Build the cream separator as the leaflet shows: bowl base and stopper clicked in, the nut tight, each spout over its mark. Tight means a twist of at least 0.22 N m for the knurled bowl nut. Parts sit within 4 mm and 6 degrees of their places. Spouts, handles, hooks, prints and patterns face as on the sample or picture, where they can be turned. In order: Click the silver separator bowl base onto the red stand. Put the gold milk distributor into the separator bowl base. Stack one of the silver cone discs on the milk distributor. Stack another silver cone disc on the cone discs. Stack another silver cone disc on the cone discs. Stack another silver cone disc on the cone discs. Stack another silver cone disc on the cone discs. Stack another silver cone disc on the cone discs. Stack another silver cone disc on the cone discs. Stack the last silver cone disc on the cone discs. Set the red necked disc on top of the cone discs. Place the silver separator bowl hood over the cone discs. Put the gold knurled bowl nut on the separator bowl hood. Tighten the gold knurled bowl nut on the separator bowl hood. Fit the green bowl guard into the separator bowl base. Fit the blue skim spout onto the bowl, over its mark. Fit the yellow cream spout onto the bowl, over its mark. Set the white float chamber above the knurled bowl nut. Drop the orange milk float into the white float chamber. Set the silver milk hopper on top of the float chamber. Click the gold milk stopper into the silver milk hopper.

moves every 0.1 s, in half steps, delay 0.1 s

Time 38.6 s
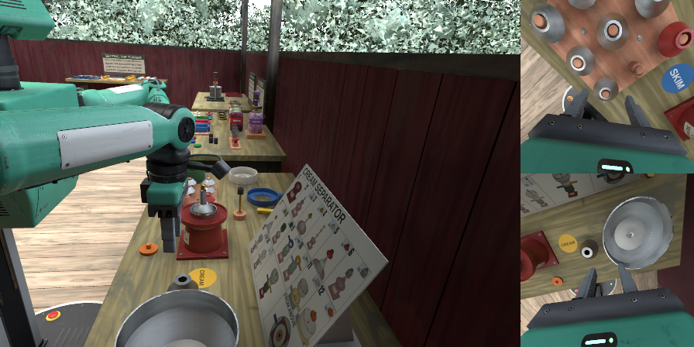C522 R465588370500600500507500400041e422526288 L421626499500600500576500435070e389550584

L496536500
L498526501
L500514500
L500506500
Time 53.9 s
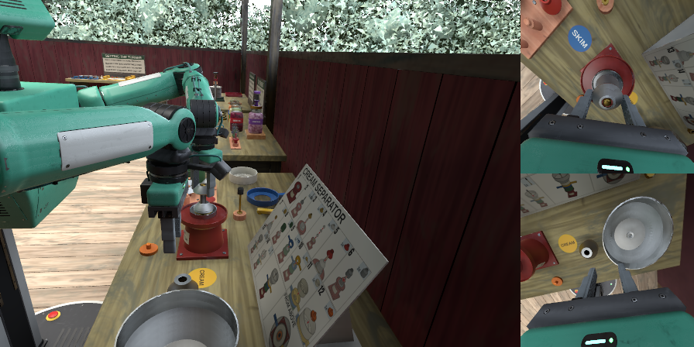C522 R465588370500600500507500400041e422526288 L466600444499600500576500435055e439530532

L496540502
L498528501
L499516503
L499506503
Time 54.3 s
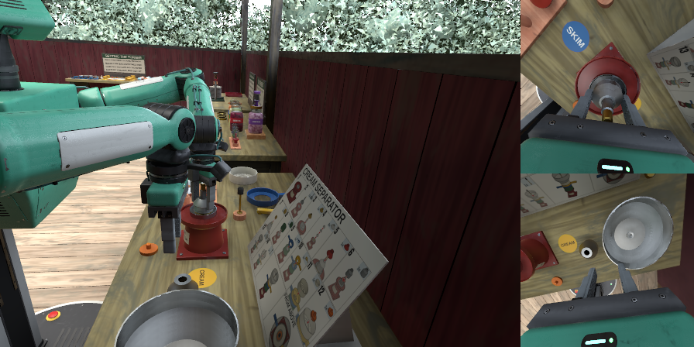C522 R465588370500600500507500400041e422526288 L466606444500600500576500435055e440533531

hold
hold
L498498501499500498515
hold
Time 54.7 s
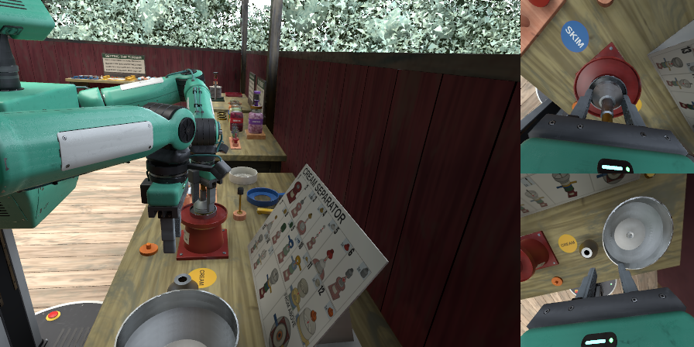C522 R465588370500600500507500400041e422526288 L466607444500600500576500435059e440533532

hold
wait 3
L496484502
L497470504
L499462507
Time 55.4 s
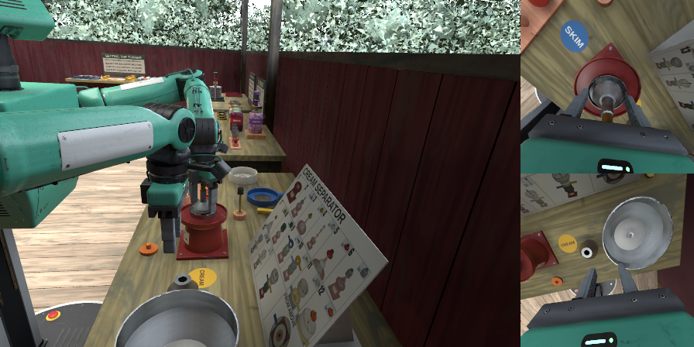C522 R465588370500600500507500400041e422526288 L466604444500600500576499435070e439531532

L502468517
L508476543
L511484572
L509496598e459506574
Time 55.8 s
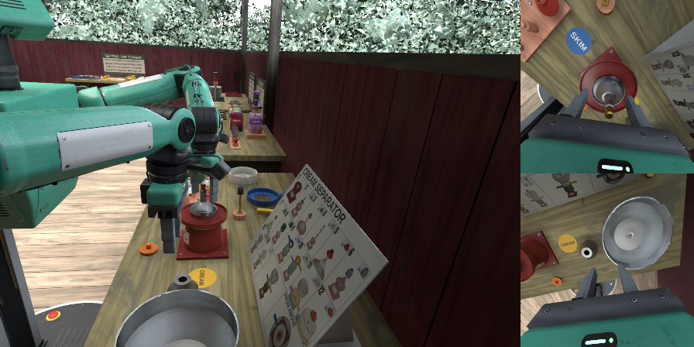C522 R465588370500600500507500400041e422526288 L468599453500600500576500435070e435530539

L502504608e451508578
L493512613e444512581
L485518610
L475524608
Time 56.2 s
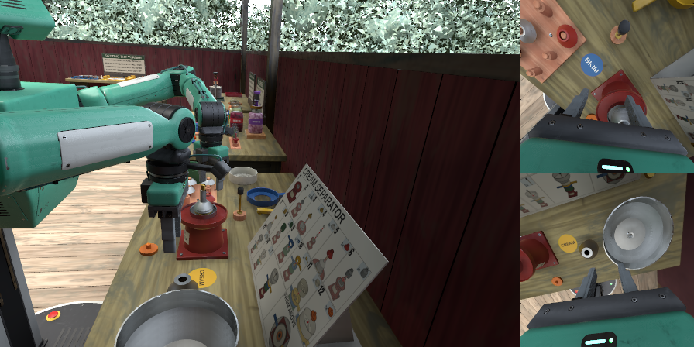C522 R465588370500600500507500400041e422526288 L467601472501600500576499435070e423532556

L468528607
L461530602e426520568
L455532598
L446536594
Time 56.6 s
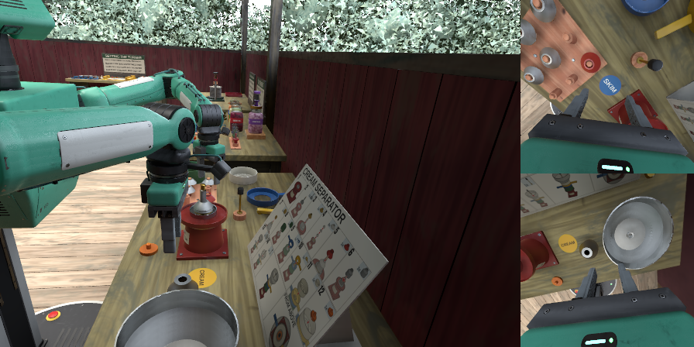C522 R465588370500600500507500400041e422526288 L460608497501600499576499435070e407537572

L441540587
L435544581501500502500
L430546575
L431548563
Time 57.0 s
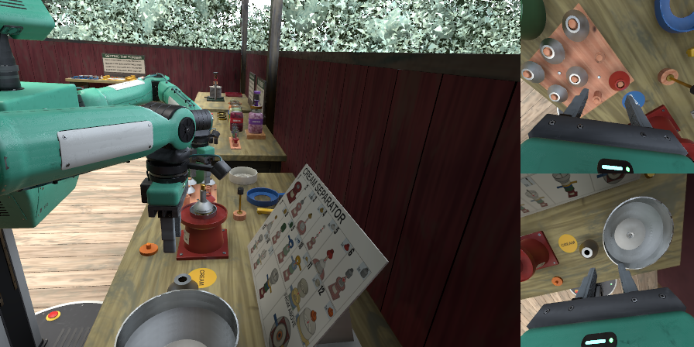C522 R465588370500600500507500400041e422526288 L447617514500600500576500435070e387545584

L436548552
L458544532e454516516
L477540516e483506506
L493536504e503504501
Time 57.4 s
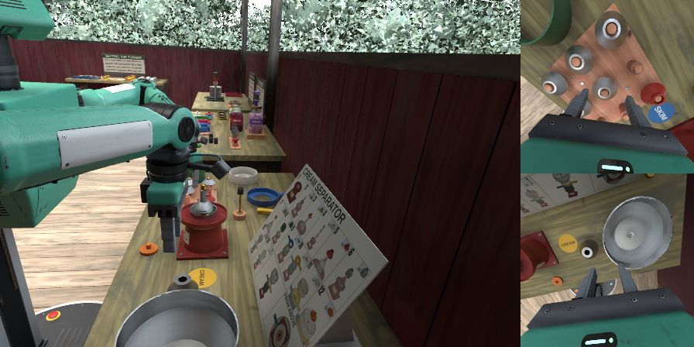C522 R465587370501600500507500400041e422526288 L438626521500600500576500435070e376549588

L496534500e510510497
L499524498
L500512500
hold
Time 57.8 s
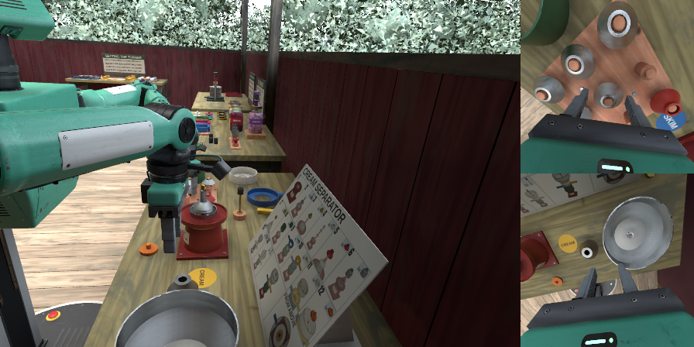C522 R465588370500600500507500400041e422526288 L437632521500600500576500435070e377551587

L497500499
hold
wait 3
L499500498
hold
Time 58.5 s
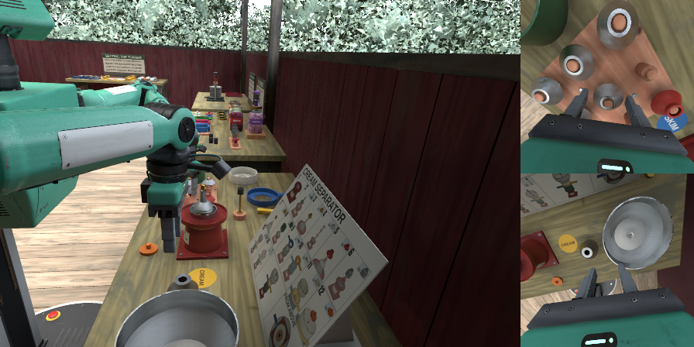C522 R465588370500600500507500400041e422526288 L437632521500600500576500435070e377551587

hold
L499498498
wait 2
L497498499500500500482
hold
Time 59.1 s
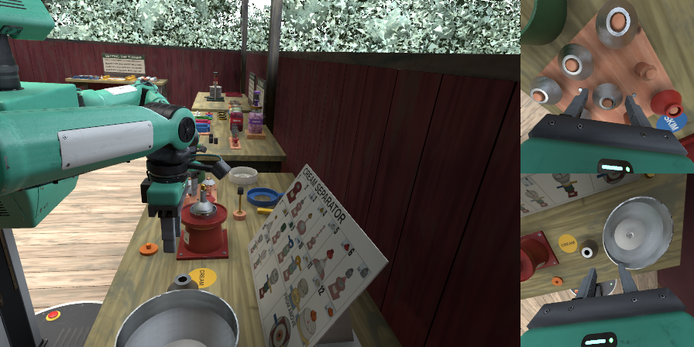C522 R465588370500600500507500400041e422526288 L437632521500600500576500435055e378551587

hold
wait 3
L500486500
L500470500
L499456498
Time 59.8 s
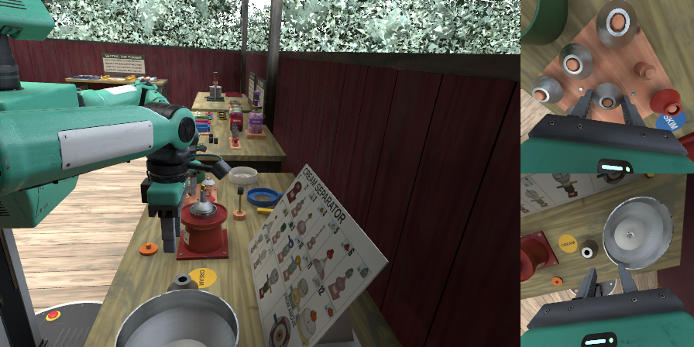C522 R465588370500600500507500400041e422526288 L437629521500600500576500435055e377550587

L502450495
L512442479
L523434460
L531428445e564460475
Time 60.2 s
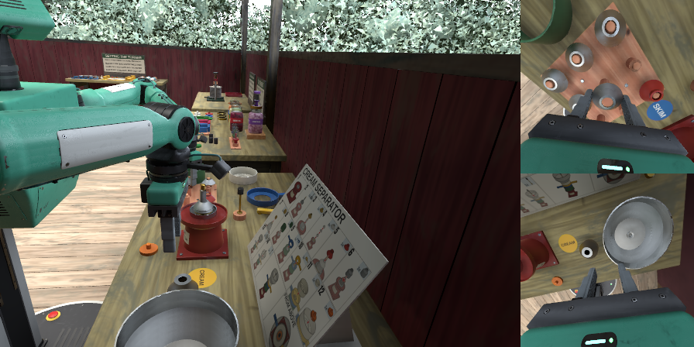C522 R465588370500600500507500400041e422526288 L441616515500600500576500435055e380547586

L536426433e575454467
L536428424e581454460
L536434420e583458452
L535438418e581458447
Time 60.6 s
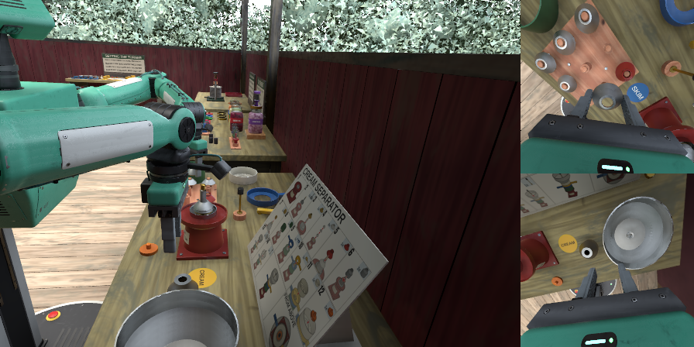C522 R465588370500600500507500400041e422526288 L448604502500600500576500435055e396537578

L535440413
L536444411
L535452409
L532458406
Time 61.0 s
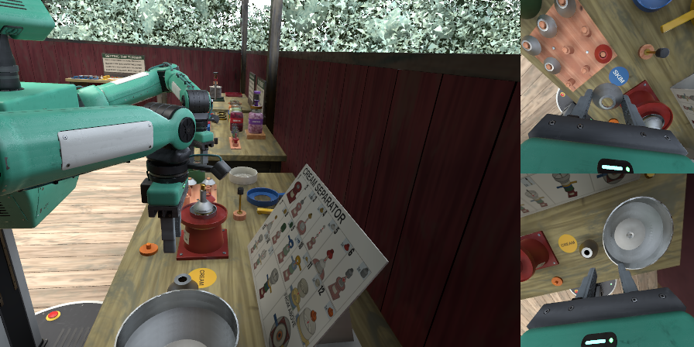C522 R465588370500600500507500400041e422526288 L455593484499600500576501435055e412529566

L530460403e568464422
L528466399
L527472397
L525484398
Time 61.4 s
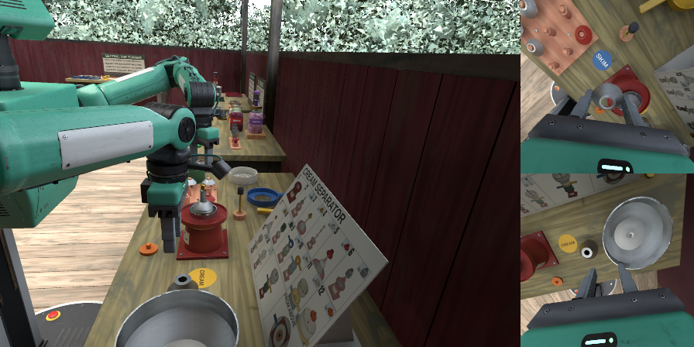C522 R465588370500600500507500400041e422526288 L462586463499600500576501435055e426523548

L522492404499500498500
L515500426e539492429
L508504449
L504506471
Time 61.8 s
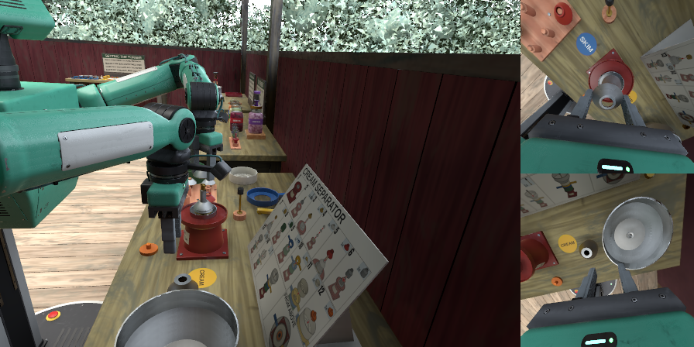C522 R465588370500600500507500400041e422526288 L466585446500600500576500435055e435521534

L500506487
L497504495
L497500499
hold
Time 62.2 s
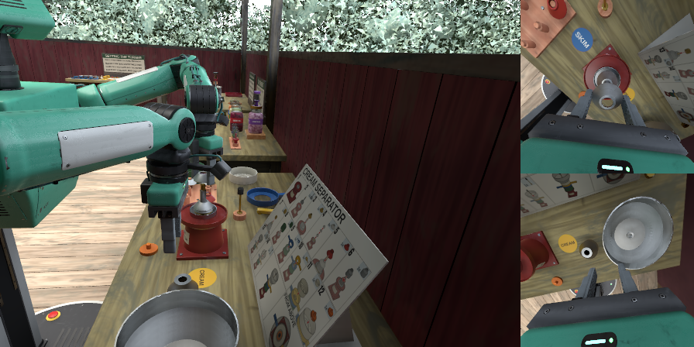C522 R465588370500600500507500400041e422526288 L466586444500600500576500435055e436521532

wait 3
L497498504
hold
L497498504
hold
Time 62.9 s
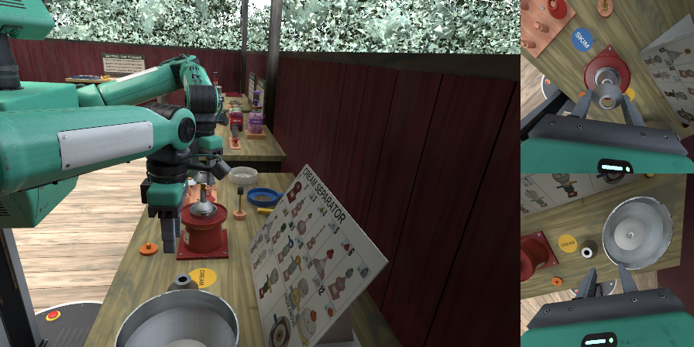C522 R465588370500600500507500400041e422526288 L466586444500600500576500435055e436521532

hold
L496510502
L496522502
L496538502
L498546501
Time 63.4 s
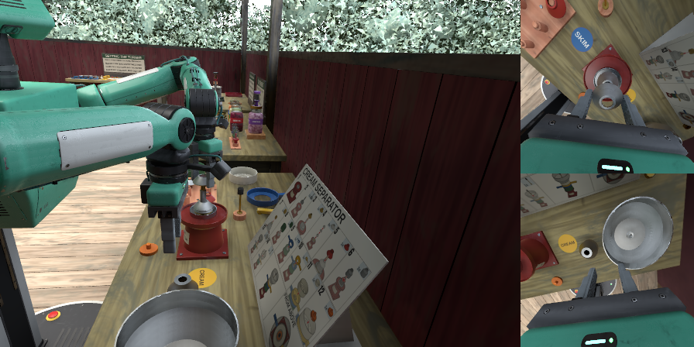C522 R465588370500600500507500400041e422526288 L466591444500600500576500435055e437524532

L498552501
L498552501
L496546502e507520496
L496538502
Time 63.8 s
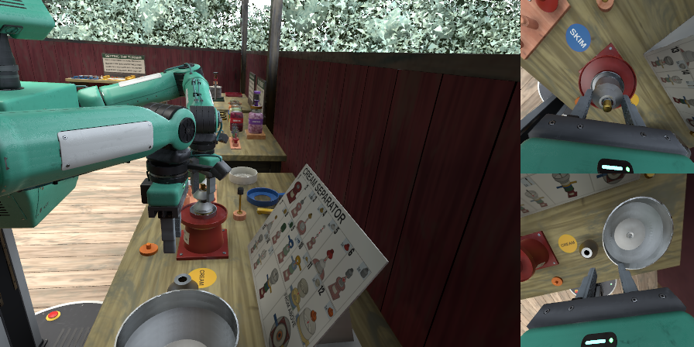C522 R465588370500600500507500400041e422526288 L466603444500600500576500435055e439529532

L498526501
L498516501
hold
hold
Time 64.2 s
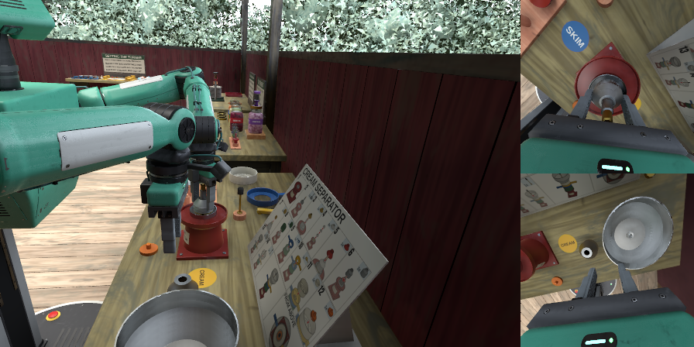C522 R465588370500600500507500400041e422526288 L466606444500600500576500435055e439531531

hold
L499498503500500500515
hold
hold
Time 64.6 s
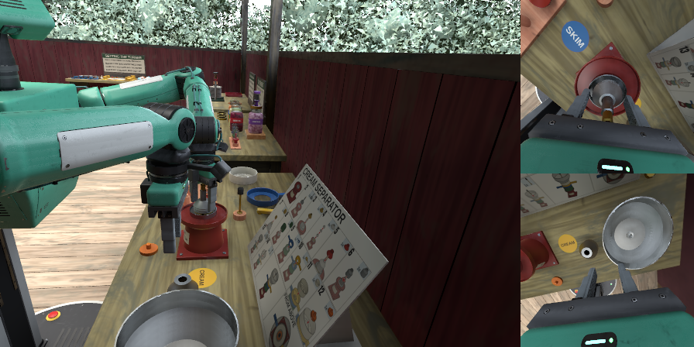C522 R465588370500600500507500400041e422526288 L466606444500600500576500435070e439531531

hold
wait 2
L496484502
L496466502
L498436505
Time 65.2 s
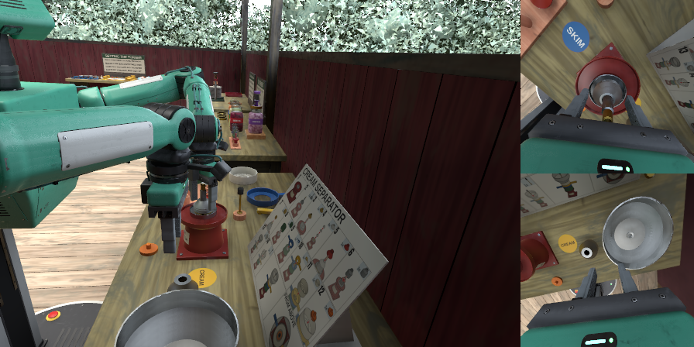C522 R465588370500600500507500400041e422526288 L466601444500600500576500435070e439530532

L497414513
L491408536e470458530
L485418559e460462549
L476446583e449480572
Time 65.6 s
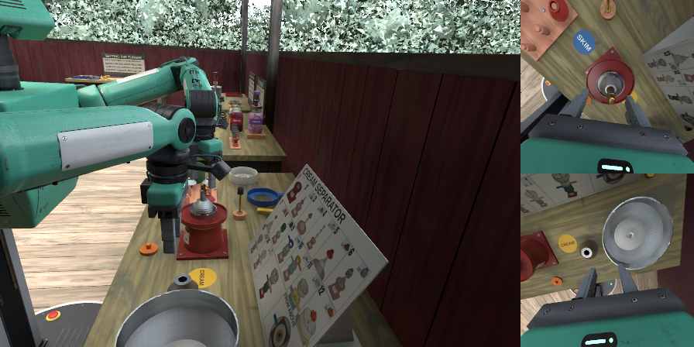C522 R465588370500600500507500400041e422526288 L464586451500600500576500435070e433521538

L468474598e443498584
L460502605e439514588
L456518604e434522588
L451532600
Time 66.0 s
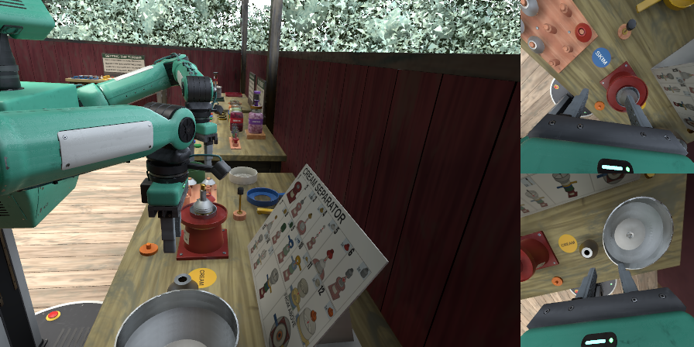C522 R465588370500600500507500400041e422526288 L456585474500600500576499435070e419523557

L449538595
L446548589
L442552585
L440556581
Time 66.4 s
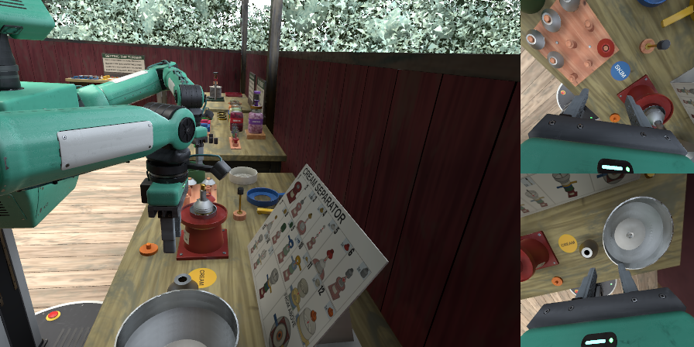C522 R465588370500600500507500400041e422526288 L446594490500600500576500435070e404531573

L438558578e415542558
L437560571e415540549
L436562570e408544548
L436564565
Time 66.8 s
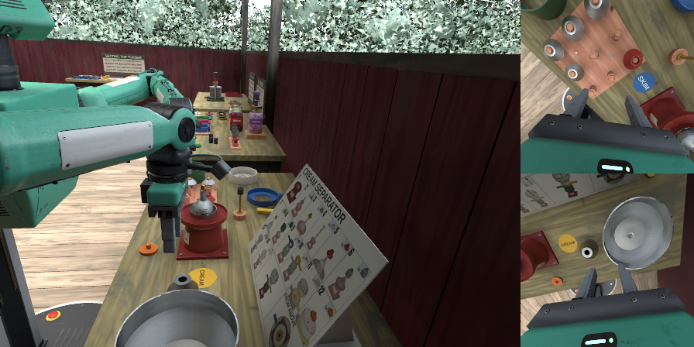C522 R465588370500600500507500400041e422526288 L433607506500600500576500435070e384541584

L434566560
L435570553
L442566545
L461556528
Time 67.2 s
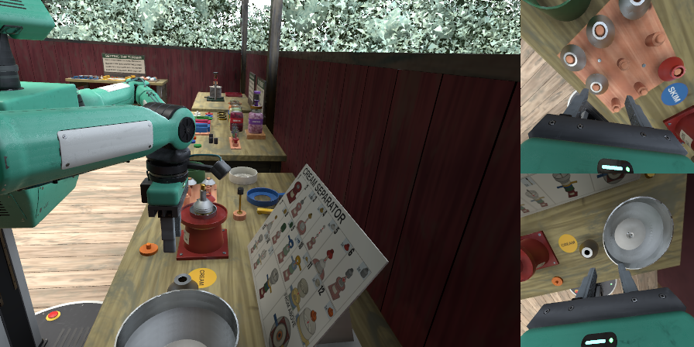C522 R465588370500600500507500400041e422526288 L421621517500600500576500435070e365550590

L479546512
L493540504
L498534501
L497524499
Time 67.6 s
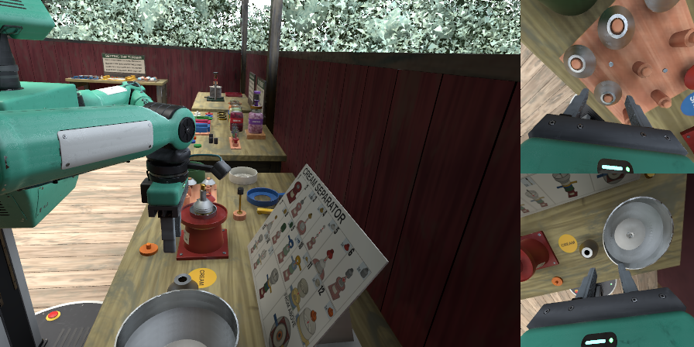C522 R465588370500600500507500400041e422526288 L418630519500600500576500435070e363553590

L497514499
hold
L500500500
hold
